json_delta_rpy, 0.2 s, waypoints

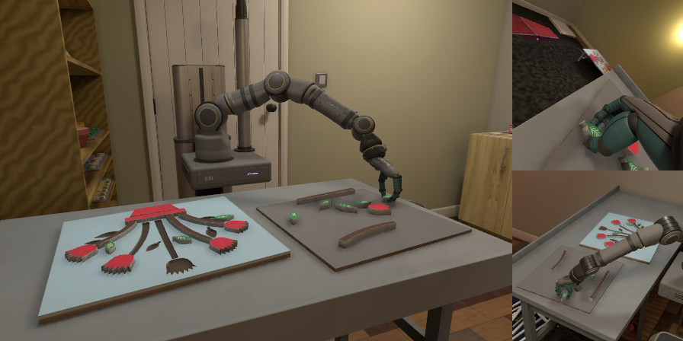R 502 419 24, 0 0 -100, 100 9 0, 17, tips 13 24 104, 18 54 105, 3 54 105. Base. Camera 1211 -233 329, -92 32 -24, 33 94 -2

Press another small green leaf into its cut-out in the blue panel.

{"arm": {"position": {"x": -0.2, "y": 0.7, "z": 8.2}, "grip": 0.17, "thumb": {"thumb_x": 0.0, "thumb_y": 1.0, "thumb_z": 0.5}, "index": {"index_x": 0.0, "index_y": -1.1, "index_z": 0.5}, "middle": {"middle_x": 0.0, "middle_y": -1.3, "middle_z": 0.5}}, "base": {"forward": 0.0, "left": -0.7, "turn_left": 0.0}}
